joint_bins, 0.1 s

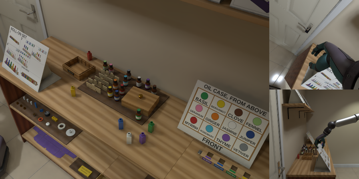R joints 49 13 55 97 -19 40 13, 562 9 330, 0 1 -100, 100 -1 0, 32, tips 15 23 124, 24 70 125, 7 70 125, -10 40 66, -21 39 60. Torso joints 724. Base. Camera -261 -1792 1207, 60 43 -67, 59 -80 2

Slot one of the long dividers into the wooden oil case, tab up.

128 128 128 128 128 128 128 86 128 128 128 128 128 128 128 128 128 128 128 128 128 128 128 128 128 125 128
